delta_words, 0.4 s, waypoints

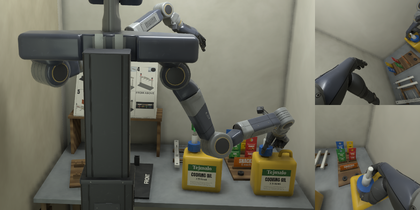R 485 658 1636, -32 91 25, 63 1 77, 47, tips 14 14 124, 24 77 125, 6 77 125, -10 40 63, -21 39 57. L 158 277 1854, 9 93 36, -97 16 -17, 96, tips 15 12 123, 21 -106 124, 4 -106 125, -13 -107 122, -28 -104 102. Base. Camera 859, 1 28 96, 100 -2 0

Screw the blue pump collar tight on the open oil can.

R down 1 near 1 cw 39 close 15t503531493i499485497m500486496r500500496l500500498 L right 0 B500500500
